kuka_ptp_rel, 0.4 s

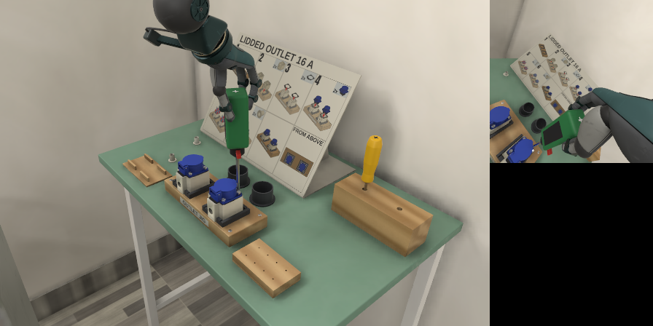R joints 67 34 122 -16 -1, 278 -476 271, 1 -5 -100, 40 -92 5, 38, tips 3 21 123, 25 72 126, 7 76 126. Torso joints 838. Base. Camera -371 -174 608, 75 -38 -54, -44 -90 1

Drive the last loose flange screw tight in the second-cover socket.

PTP_REL {A1 -0.54, A2 -0.38, A3 -0.03, A4 0.57, A5 -2.16}
GRIP(22.2)
